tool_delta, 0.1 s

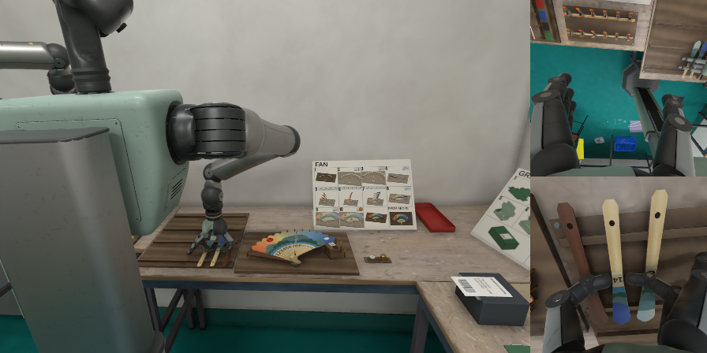R -211 626 943, -2 100 1, -100 -2 9, 18, tips 0 -19 129, 23 103 129, 0 17 130, -23 102 129. L -660 216 996, 0 100 -1, 100 0 -10, 126, tips 0 76 145, 23 -74 147, 0 -74 147, -23 -74 147. Base. Camera 632, -2 33 94, 100 5 0

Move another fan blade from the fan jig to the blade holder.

R500501496500500500501t500500500i500500500m500500500r500500500 L500500500500500500500 B500500500
